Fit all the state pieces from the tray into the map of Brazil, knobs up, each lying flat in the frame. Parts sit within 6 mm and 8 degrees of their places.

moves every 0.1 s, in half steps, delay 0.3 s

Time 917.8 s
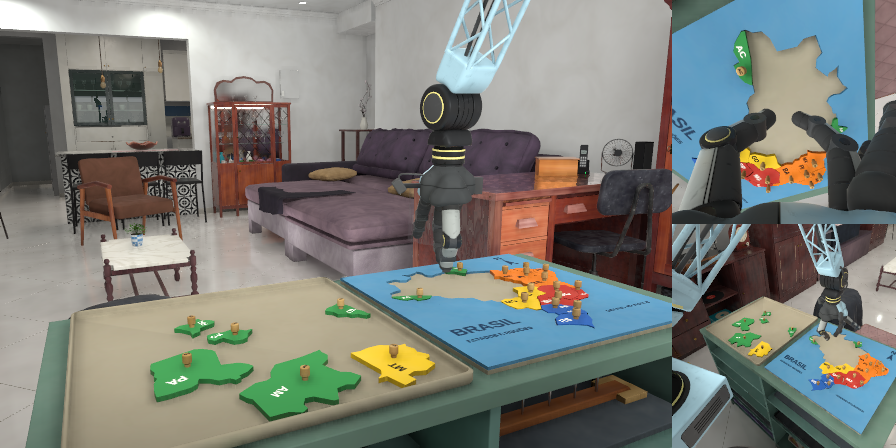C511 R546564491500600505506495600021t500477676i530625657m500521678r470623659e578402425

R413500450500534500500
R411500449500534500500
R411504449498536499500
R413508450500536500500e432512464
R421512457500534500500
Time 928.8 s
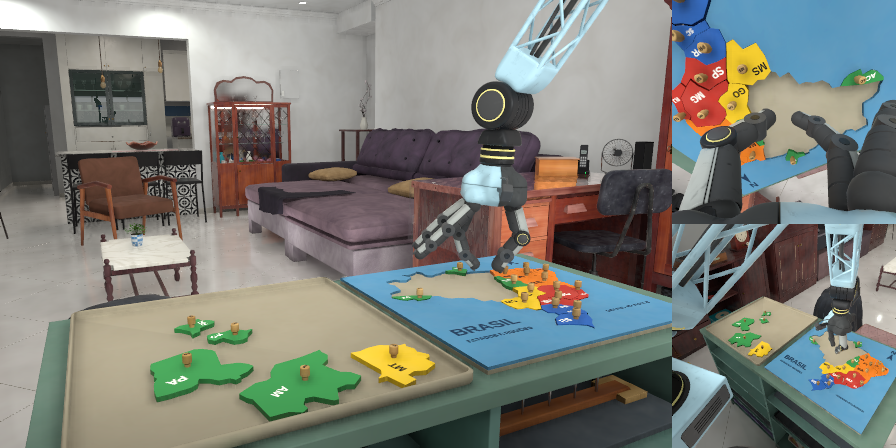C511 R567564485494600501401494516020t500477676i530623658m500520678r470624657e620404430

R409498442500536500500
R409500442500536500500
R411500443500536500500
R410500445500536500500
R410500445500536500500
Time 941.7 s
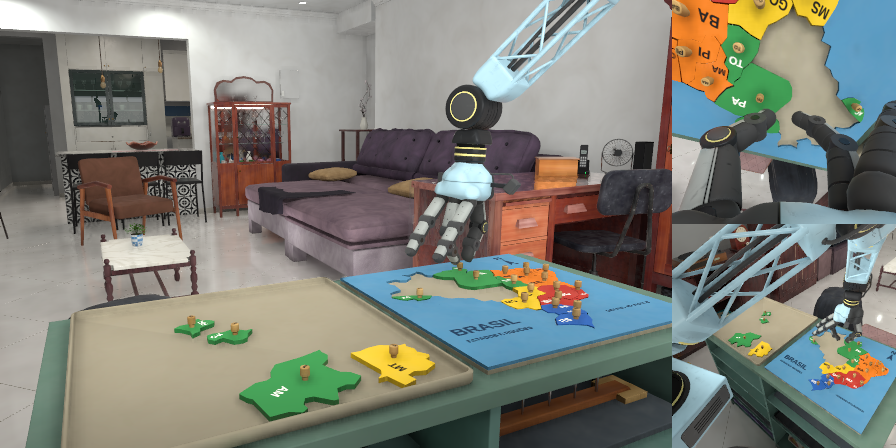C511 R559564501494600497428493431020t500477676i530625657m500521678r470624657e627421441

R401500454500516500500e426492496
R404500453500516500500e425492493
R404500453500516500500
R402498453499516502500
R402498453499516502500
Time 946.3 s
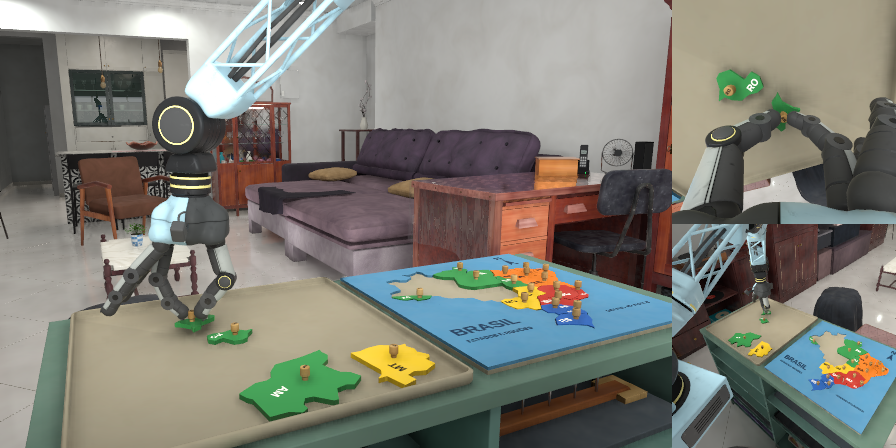C511 R443568446494600499400494498006t500484675i530612667m500513677r470613667e536428420

R569490547500538500500i500492504r500493504
R574498550500540500500
R578500554500538500500r500498501e539478514
R576498551498538499500i500496501r500498501e539482514
R578498554498538499500e536482511
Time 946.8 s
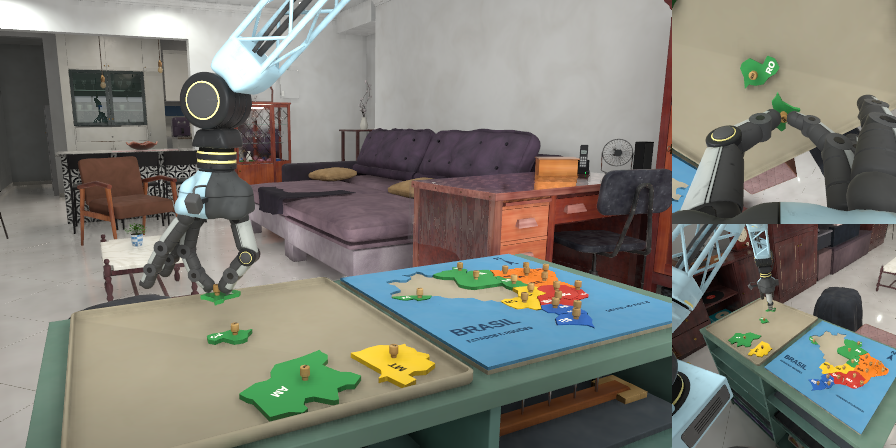C511 R456562455494600501404494526006t500484675i530599674m500513677r470602673e544419420

R576500553501538498500e533482508
R576500551501538498500
R578500554500538500500
R578500554500538500500
R578500554501538498500
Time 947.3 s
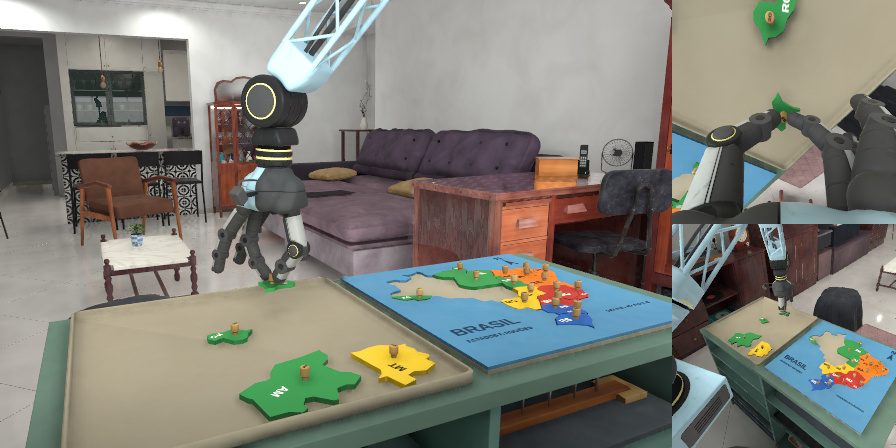C511 R475562468495600503417494556006t500484675i530595676m500513677r470599675e552415423

R576500553501540498500
R576498553500540500500
R576498553500538500500
R576500553500538500500
R576500553500538500500
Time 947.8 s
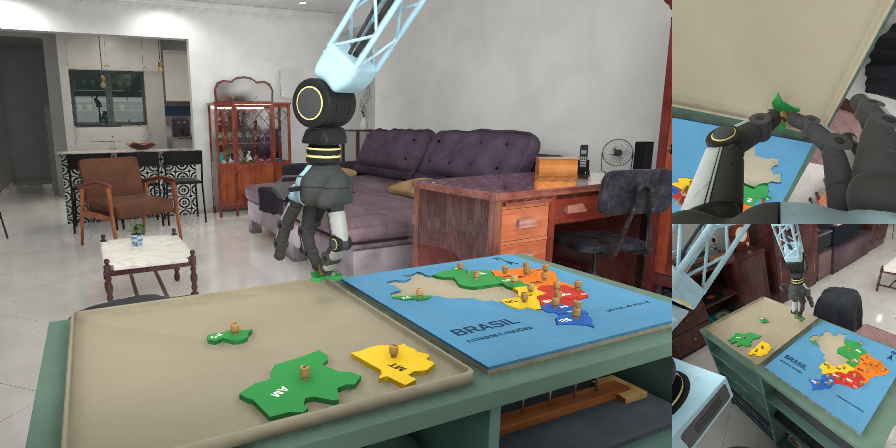C511 R495562482497600504442495582006t500484675i530594676m500513677r470599675e560412425

R576498553500538500500e533500515
R578498554500538500500
R576502551501538498500
R576504551501538498500
R574508550500538500500
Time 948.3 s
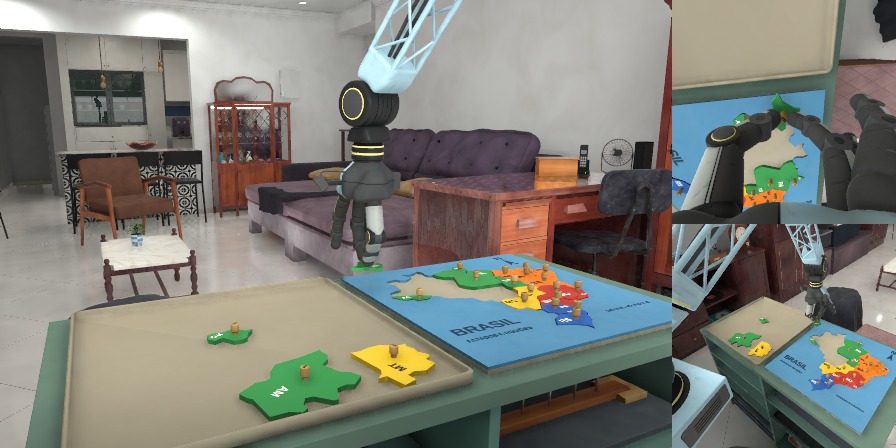C511 R516562497498600505475495597006t500484675i530594676m500513677r470599675e568411428

R569510549502538501500
R558514541502536501500
R540514527500530500500
R526510518500522500500
R513504510
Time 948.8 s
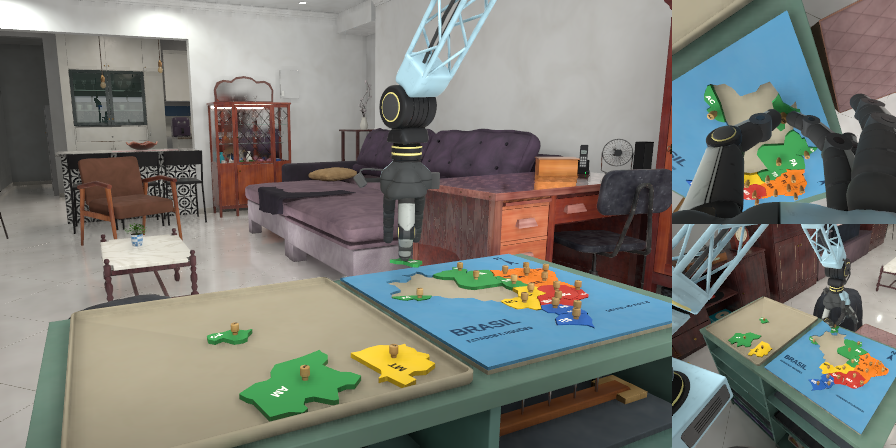C511 R536563510500600505511495599005t500484675i530594676m500513677r470599675e574414432

hold
R500500500501500498500t500506498i500500501m500490497r500499500
Rt500503499m500495499
Ri500501500m500494498
R501502498502500501500i500501499r500499500
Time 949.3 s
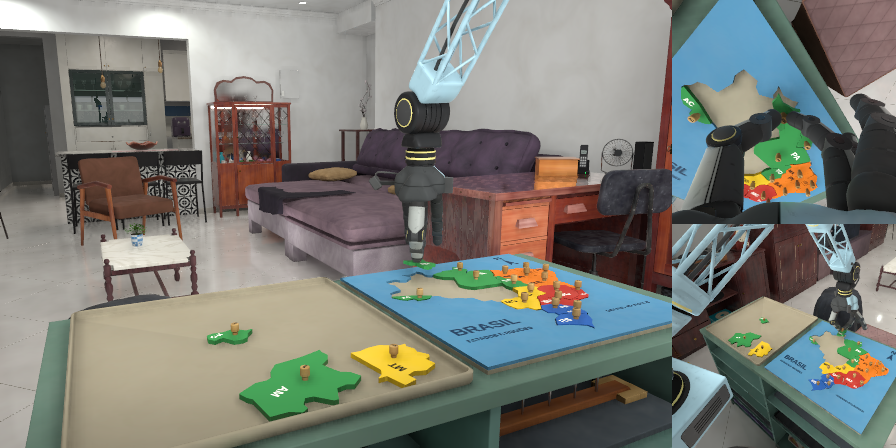C511 R542566515500600505527495596005t500484675i530594676m500513677r470599675e575416434

R499516497506498500500i500502499
R499530497510494501500
R498532499508494500500t500504498m500493497
R502524501
R499516502
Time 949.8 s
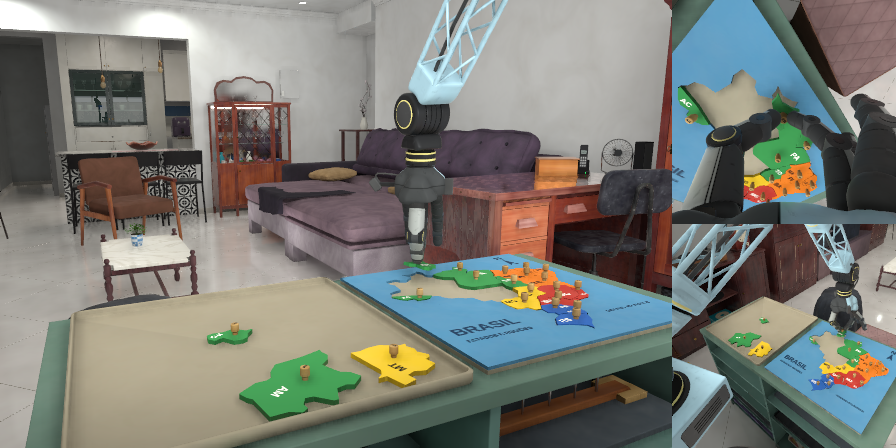C511 R543567515501600507527493596007t500484675i530596676m500514678r470597675e574416434

R499510502502498501500m500494498
hold
Rm500494498
Rt500506498i500499500m500491496r500499500
Rt500507498m500490496r500499501
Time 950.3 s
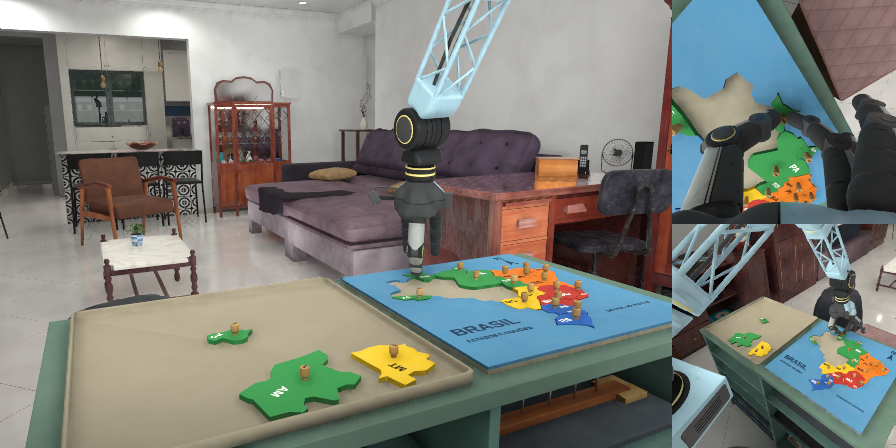C511 R542573515500599511524489596006t500484675i530597675m500513677r470597675e572419435

Rt500508497i500498501m500487495r500499501
Rt500509497m500486494r500499501
R499500502t500510496m500485493
R497500503r500499500
R496500505m500485494r500499500
R499502502t500506498i500499500m500490496r500499500
R503502499t500507498m500489496
Rt500509497m500487495
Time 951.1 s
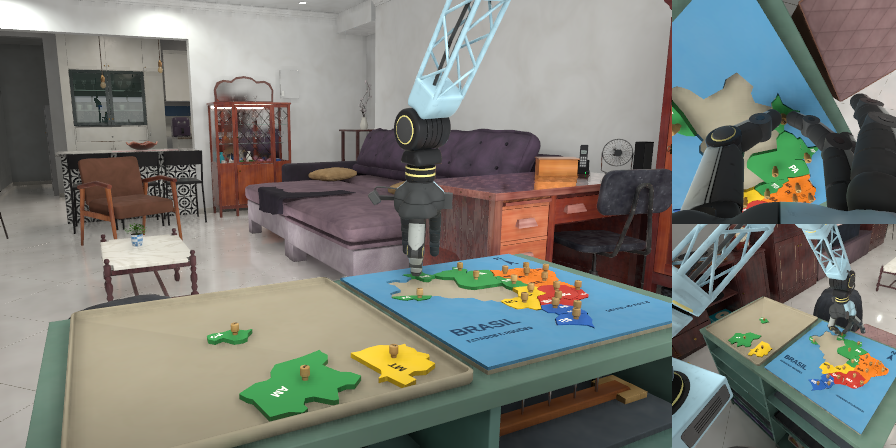C511 R542573515500599511524489596005t500484675i530595676m500513677r470595676e572419435

R503502499t500510496m500485494
R503502499
hold
hold
R503496499
R503492499
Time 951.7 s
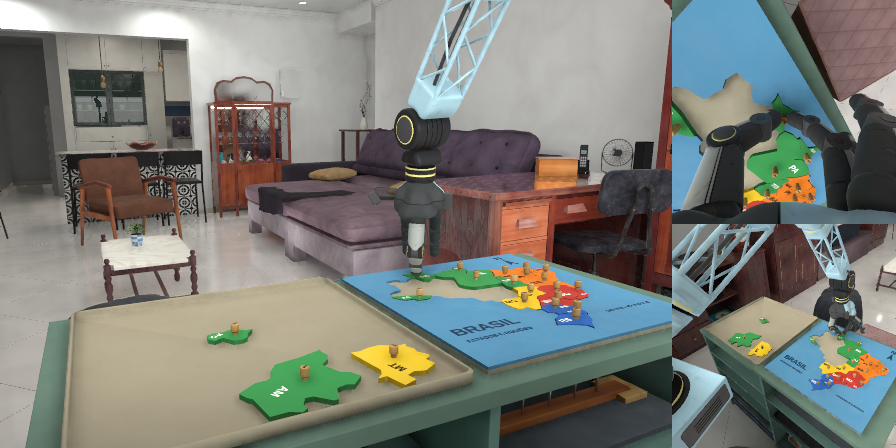C511 R542573515500599512524489596005t500485675i530594676m500513677r470594676e572419435

R502486501t500507497m500487494
R500484500t500504499m500492497
Rt500503499i500501500m500494498r500501500
Ri500502499r500502499
Ri500503499r500502499
Rr500502499
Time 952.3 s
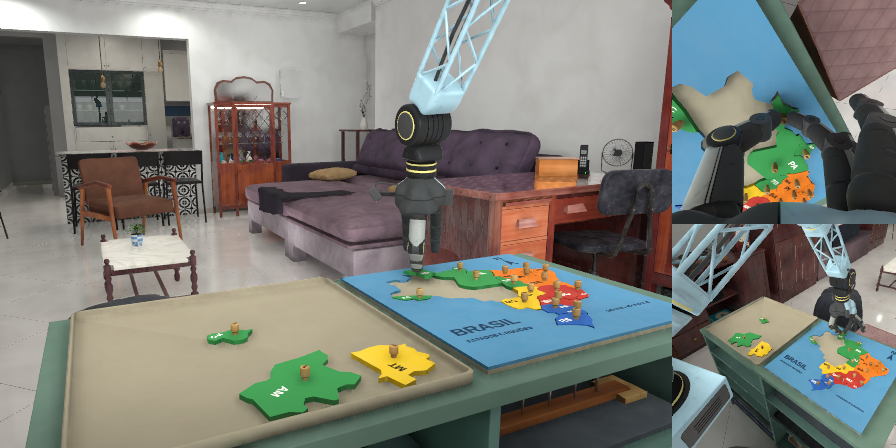C511 R542570515500599512524489596006t500484675i530594676m500514678r470594676e573417434

hold
R497502501497502497500
R494504500496504492500
R494510500
R498512499
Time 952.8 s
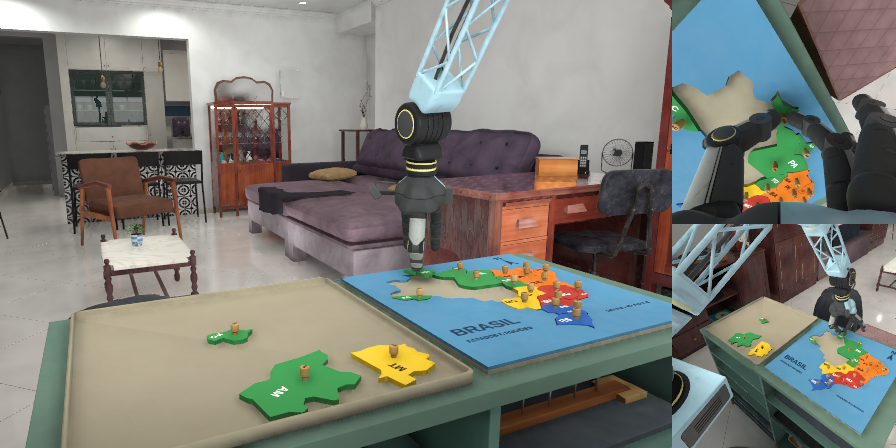C511 R542570515500599511524489596007t500484675i530597675m500514678r470597675e573417434

R503512503
R501510503500498500500e508508507
R499508502t500505498m500492497
Rt500506498i500499500m500490496r500499500
Rt500507498i500498501m500489496
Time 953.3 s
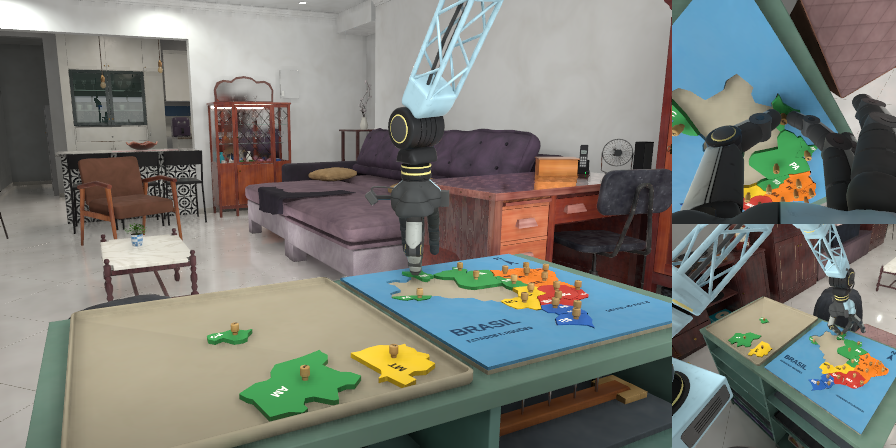C511 R542572515504599510525490596006t500484675i530597675m500513678r470597675e569419435

Rt500508497m500488495r500498501
Rt500510496m500485493
R502506501i500499500m500485494
R503502499
R504502499
R507504498
R504504499
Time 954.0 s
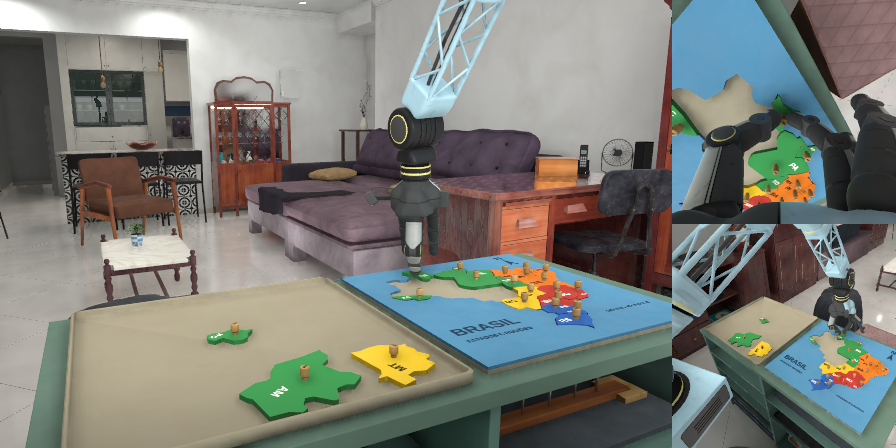C511 R542572515504599509524490597005t500484675i530595676m500513677r470595676e571420435

R500506500
R497506501
R497506501
hold
hold
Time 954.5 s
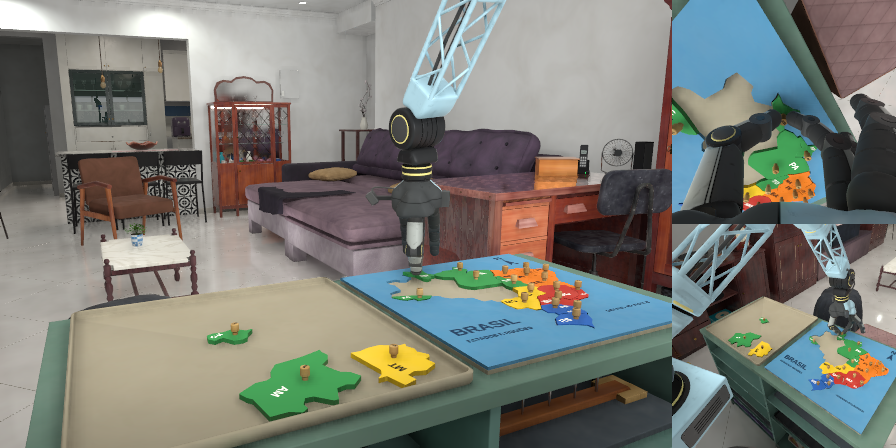C511 R542572515504599510524490596005t500485675i530595676m500513677r470595676e571420435

R499500502
R499492502
R498486499t500508498m500488495
R498482499t500507498i500499501m500490496
R500490500t500507498m500492497
Rt500498502i500530481m500506503r500530481
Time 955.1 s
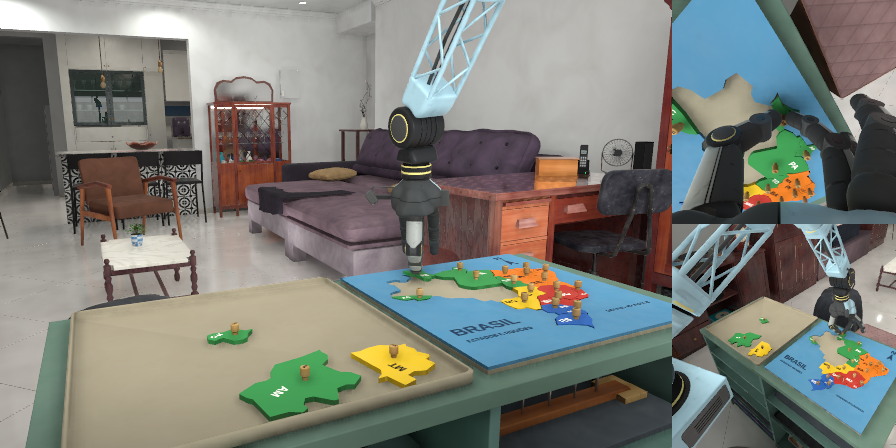C511 R542571515504599510524490596000t500487674i530595676m500507675r470595676e571419434

hold
hold
R500490500t500497501m500504501
R502482501t500494500m500506500
R509482499495500503500t500491500m500509500
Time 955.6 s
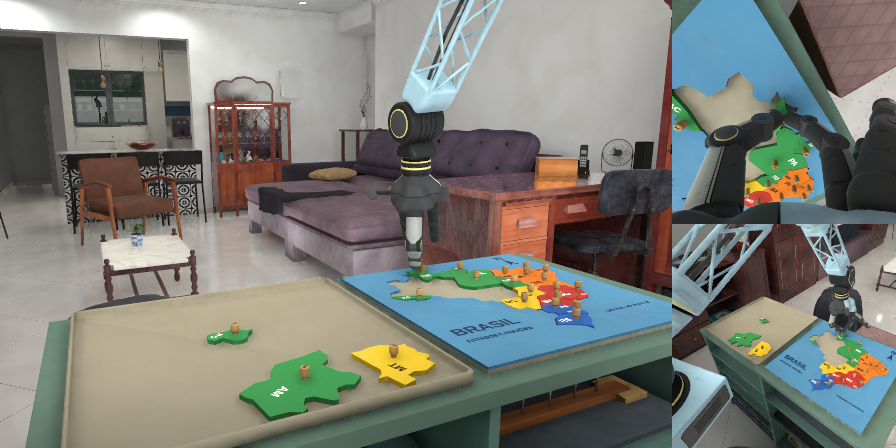C511 R542570515504599510524490596002t500486676i530622659m500512678r470622659e571418434

R516486497491502503500m500507500
R515492498492502504500
hold
hold
hold
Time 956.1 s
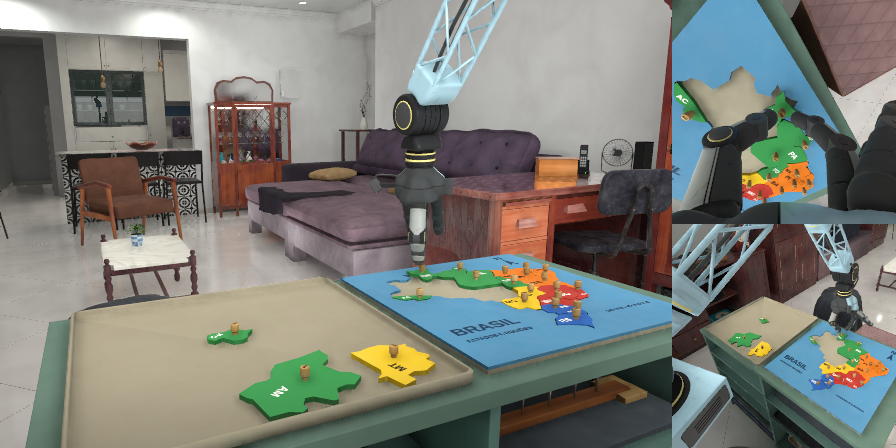C511 R544566515502600506525494597019t500478676i530624657m500521678r470624658e575416434

R502500501
hold
hold
hold
R501496498502504501500
R501492498504510499500
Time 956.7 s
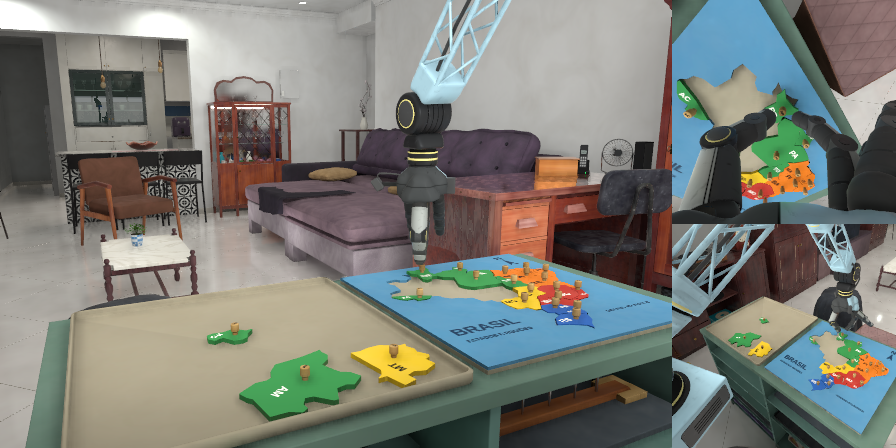C511 R544566515501600505525495597021t500477676i530624657m500521678r470624658e576416435

R501488498506516500500
R499490496508520500500
R502494494508520500500
R500498494508520500500
R499500496508520500500
R500500494509520499500
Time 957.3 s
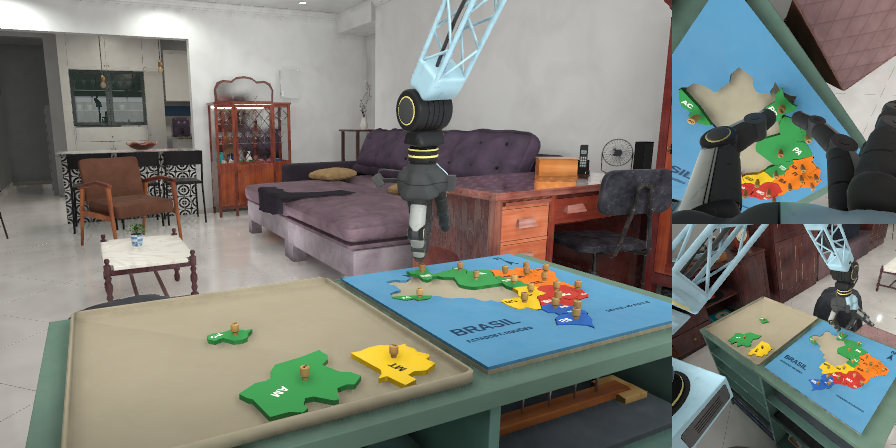C511 R544564515502600509536491593021t500477676i530624657m500521678r470624658e573413432

R501498496507518498500
R501500498504512499500
R500500500502506501500
hold
hold
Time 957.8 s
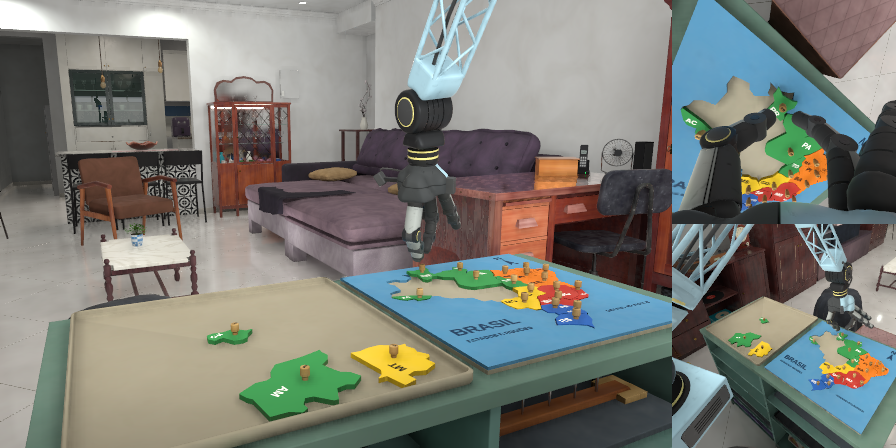C511 R544564513505599516553484583021t500477676i530624657m500521678r470624658e566411427

hold
R500512500
R499522502501500498500
R499528502
R499524504502500501500
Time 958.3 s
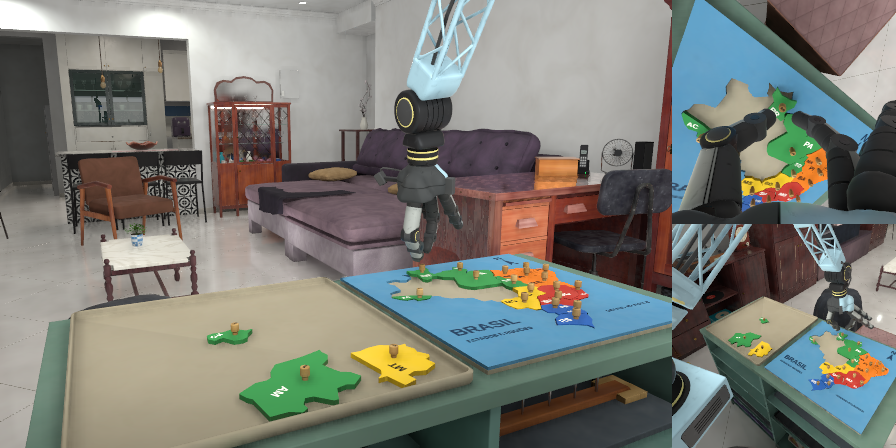C511 R544564513505598517554483582021t500477676i530624657m500521678r470624658e566411426

R501522503
R501520503
R499512502
R500504500
hold
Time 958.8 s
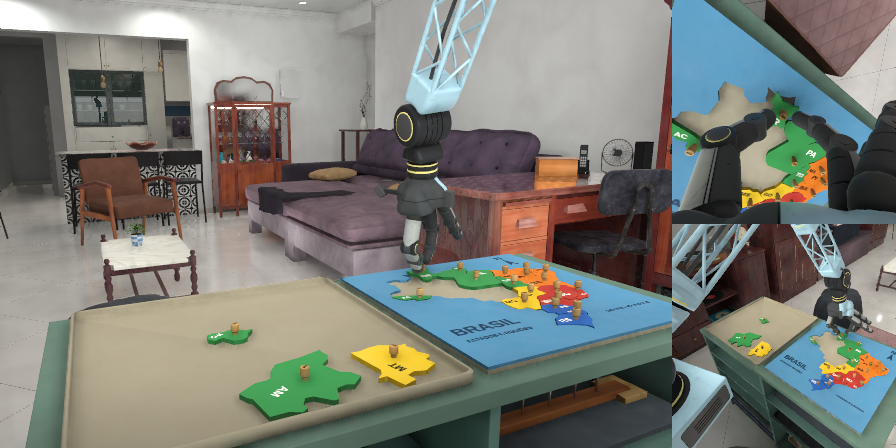C511 R544571514505598517554483582021t500477676i530624657m500521678r470624658e564415429

hold
Rt500502500m500498500
Rt500505500m500495500
Rm500495500
Rt500505500m500495500
Rt500505500m500495500
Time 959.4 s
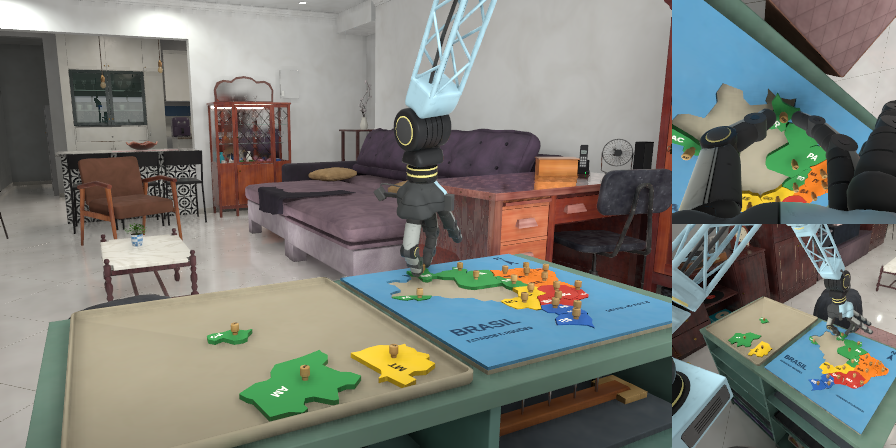C511 R544572514505598518554483582018t500478676i530624657m500519678r470624658e564416429

Rt500503499i500499500m500495498
Rt500507497i500497503m500489495r500497502
Rt500511495i500493506m500483492r500493506
R500498500i500492506r500490508
R500490500i500492506r500492506
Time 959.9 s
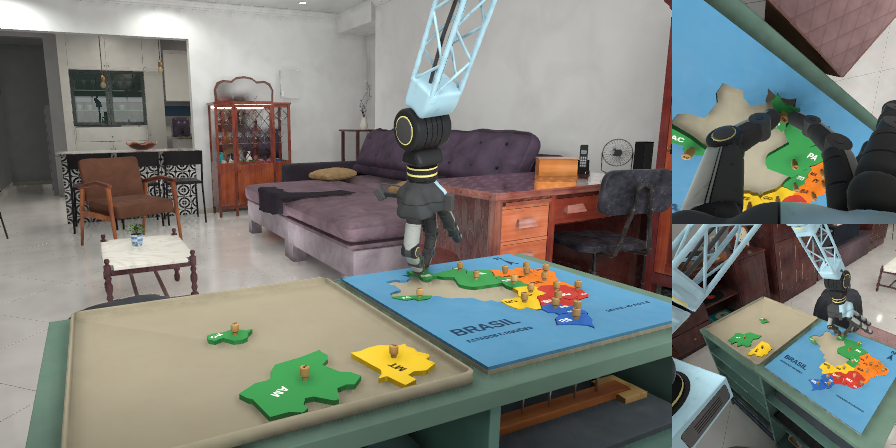C511 R544572514505598518554483582008t500483676i530623658m500515678r470624658e564416429

R500480500i500492506r500494504
R500468500i500492505r500497502
R500464500i500492505
R498466499496494499500i500492505r500502499
R497472501494488500500i500492505
